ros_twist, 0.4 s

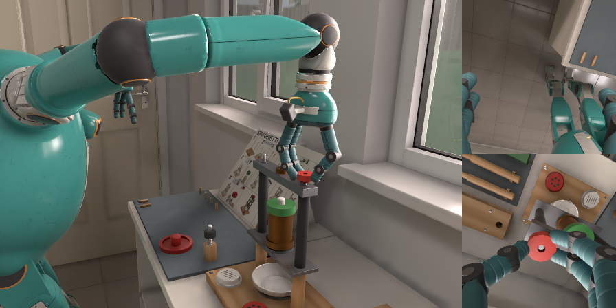R 382 -630 310, -1 0 -100, -26 96 0, 20, tips 0 -18 145, 12 19 146, -12 19 146. L 357 235 287, 0 0 -100, 0 -100 0, 126, tips 0 75 145, 12 -74 147, -12 -74 147. Base. Camera -101 -1084 521, 55 79 -27, 82 -57 1

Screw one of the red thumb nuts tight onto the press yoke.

right_twist: {linear: {x: -0.007, y: 0.001, z: -0.002}, angular: {x: 0.00, y: 0.00, z: -1.96}}
right_gripper: {position: 0.005}
right_thumb: {thumb_x: 0.000, thumb_y: 0.000, thumb_z: 0.000}
right_index: {index_x: 0.000, index_y: 0.000, index_z: 0.000}
right_middle: {middle_x: 0.000, middle_y: 0.000, middle_z: 0.000}
left_twist: {linear: {x: 0.000, y: 0.000, z: 0.000}, angular: {x: 0.00, y: 0.00, z: 0.00}}
left_gripper: {position: 0.126}
left_thumb: {thumb_x: 0.000, thumb_y: 0.000, thumb_z: 0.000}
left_index: {index_x: 0.000, index_y: 0.000, index_z: 0.000}
left_middle: {middle_x: 0.000, middle_y: 0.000, middle_z: 0.000}
cmd_vel: {linear: {x: 0.000, y: 0.000}, angular: {z: 0.000}}
